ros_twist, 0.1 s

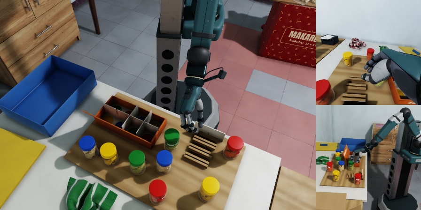R 42 -628 925, 39 -40 -83, -63 -77 8, 14, tips 15 32 124, 21 62 125, 4 61 125. Base. Camera -38 -1098 1632, -7 61 -79, 99 12 0

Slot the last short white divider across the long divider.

twist: {linear: {x: 0.000, y: 0.000, z: 0.000}, angular: {x: 0.00, y: 0.00, z: 0.00}}
gripper: {position: 0.014}
thumb: {thumb_x: 0.000, thumb_y: 0.000, thumb_z: 0.000}
index: {index_x: 0.000, index_y: 0.000, index_z: 0.000}
middle: {middle_x: 0.000, middle_y: 0.000, middle_z: 0.000}
cmd_vel: {linear: {x: -0.213, y: -0.003}, angular: {z: 0.37}}
